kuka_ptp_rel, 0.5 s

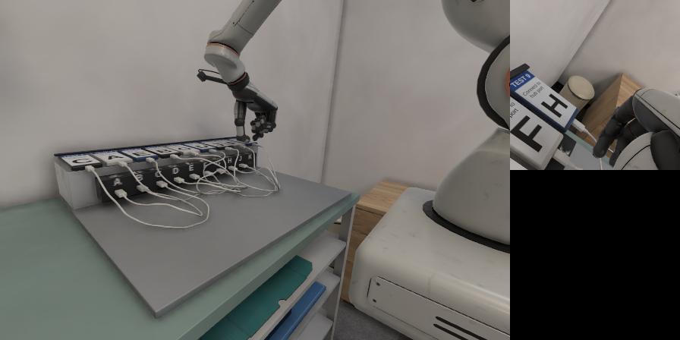R joints 4 31 94 -67 74 91, 650 -185 124, -1 -5 -100, -1 -100 5, 8, tips 24 46 155, 25 88 157, 9 62 105, -14 57 93, -31 56 84. Torso joints 507. Base. Camera 123 427 254, 62 -74 -27, -76 -65 5

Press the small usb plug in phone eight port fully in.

PTP_REL {A1 4.57, A2 -15.17, A3 21.41, A4 -0.84, A5 -14.00, A6 2.12}
GRIP(35.2)
SET_thumb({thumb_x -4.2, thumb_y -13.2, thumb_z 9.0})
SET_index({index_x -4.5, index_y 13.6, index_z 10.9})
